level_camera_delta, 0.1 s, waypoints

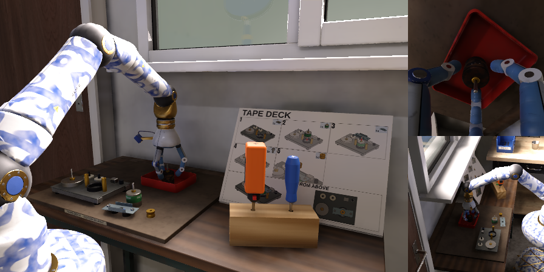R -124 322 964, 0 100 0, 48 0 88, 52, tips 0 -34 147, 29 17 147, -29 17 147. Base. Camera 377, 0 20 98, 100 1 0

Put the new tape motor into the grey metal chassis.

R498477497500500500519t500490500i509505500m491505500 B500500500
